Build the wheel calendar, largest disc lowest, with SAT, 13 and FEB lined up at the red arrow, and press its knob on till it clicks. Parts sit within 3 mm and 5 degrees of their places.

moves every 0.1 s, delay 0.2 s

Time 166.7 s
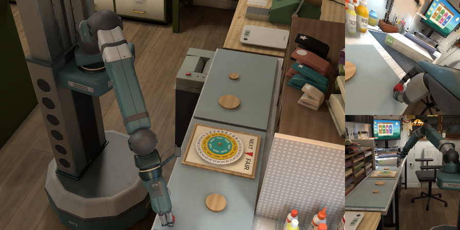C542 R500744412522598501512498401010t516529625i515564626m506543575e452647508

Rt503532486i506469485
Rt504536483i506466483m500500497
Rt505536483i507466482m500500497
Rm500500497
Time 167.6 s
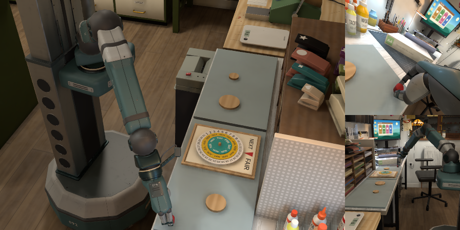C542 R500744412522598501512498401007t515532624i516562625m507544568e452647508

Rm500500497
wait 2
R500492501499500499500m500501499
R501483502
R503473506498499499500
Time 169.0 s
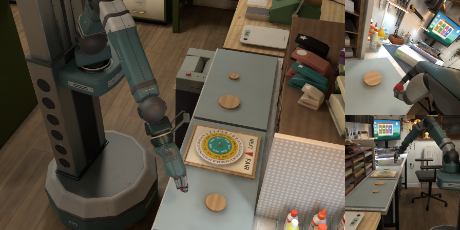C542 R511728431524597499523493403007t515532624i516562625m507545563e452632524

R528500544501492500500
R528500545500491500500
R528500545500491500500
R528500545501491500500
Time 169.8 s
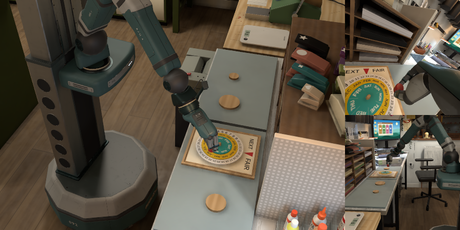C542 R533728469523597505547494412007t515532624i516562625m507545563e457624540

R511512516502497502500
R506509508
R503505503501499500500
hold
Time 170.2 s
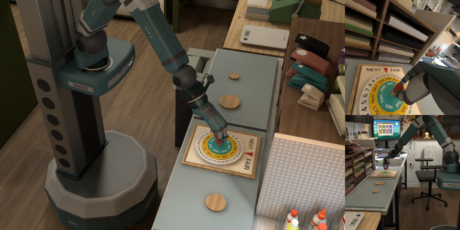C542 R540733481520597509554497416007t515532624i516562625m507545563e460625542

hold
hold
R500503500500499501500
R500507500
R500508500
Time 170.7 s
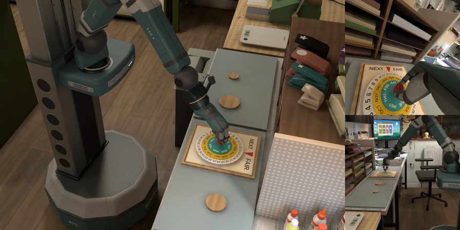C542 R541734482520597510555497417007t515532624i516562625m507545563e461626541

R500508501
R500507500
R500507500
R500508500
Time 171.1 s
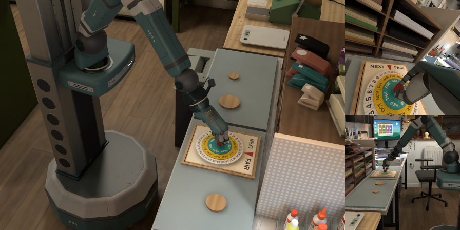C542 R541737482519598510556498417007t515532624i516562625m507545563e463627540

R500510500
R500512500
R500513500
hold
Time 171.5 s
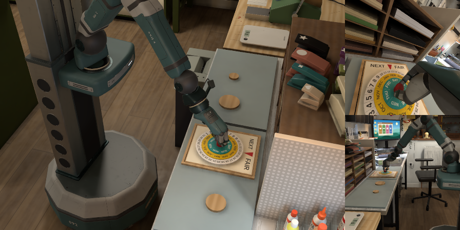C542 R541738482520598510556497417007t516531624i516562625m507545563e463627540

R500512500
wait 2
R500508500
R500504500
R500501500
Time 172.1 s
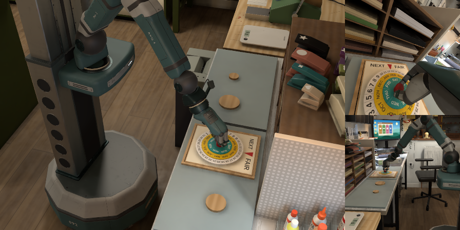C542 R540738482520598510556497417007t516531624i516562625m507545563e463628540

R500498500
R500498500
hold
hold
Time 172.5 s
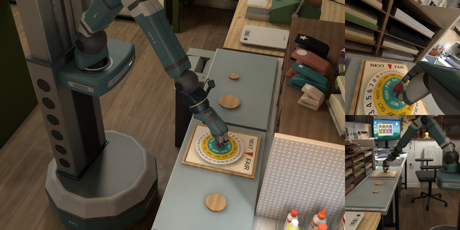C542 R540738482519598510556498417007t516531624i516562625m507545563e463627540

R500499500t502519493i503482493
R500500500t500501500i500499500
Rt500498500i500502500
R500498500t500496500i500504500
R500491500t500489500i500510500m500500502
R499481501499499500500t500476499i500524500m500500506
R494469505496497499500t500476500i500523500
R490461509493496497500t500484500i500515500m499500506
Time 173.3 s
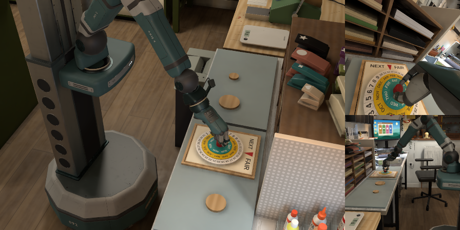C542 R541736482519598510556498417016t515525624i515568625m507545564e462627541

R485462513490494496500t500494500m499499505
R482469516487493496500m500499505
R482475516487493496500
R484480515488493497500
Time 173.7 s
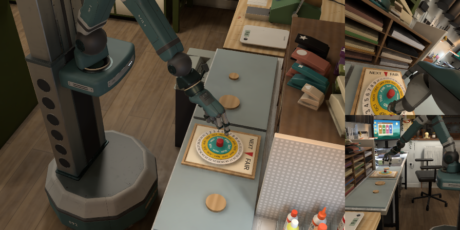C542 R536721485522597501560487421049t515503624i515590625m506544571e452619549

R488486511490495498500
R492490507493497498500
R496495504
hold
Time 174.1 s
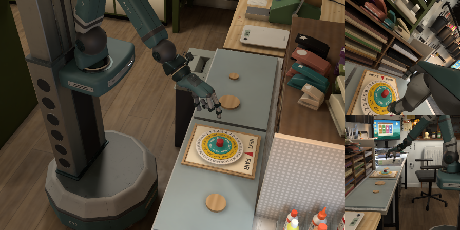C542 R530712490528595486566470431049t515503624i515590625m506544574e442614558

hold
hold
hold
hold
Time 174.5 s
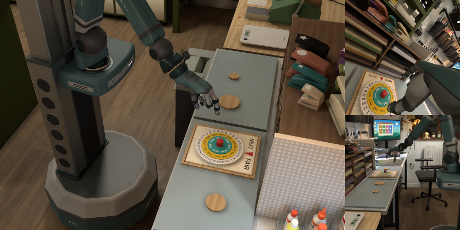C542 R529710491529594484567468433049t515503624i515590625m506544574e440614560

hold
hold
hold
hold
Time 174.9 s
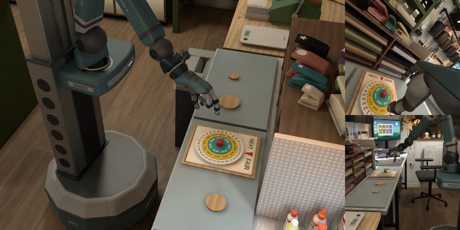C542 R529710491529594484567468433049t515503624i515590625m506544574e440614560

hold
hold
hold
hold
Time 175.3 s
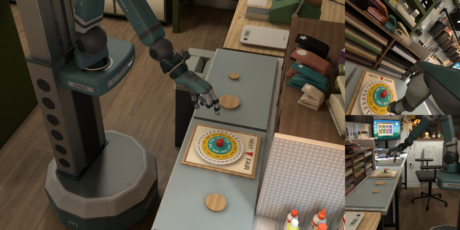C542 R529710491529594484567468433049t515503624i515590625m506544574e440614560

done
